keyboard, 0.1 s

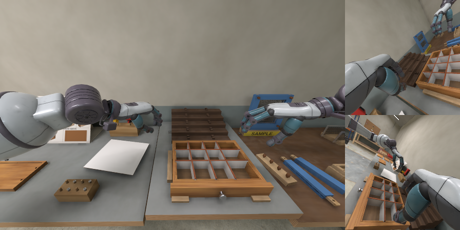R 322 261 359, -37 92 14, -85 -40 34, 81, tips 21 8 154, 30 108 155, 6 109 155. L -89 274 422, 26 92 29, -61 39 -69, 19, tips 23 -53 151, 30 -96 155, 6 -90 155. Camera 449, 0 44 90, 100 0 0

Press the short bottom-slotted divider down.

-
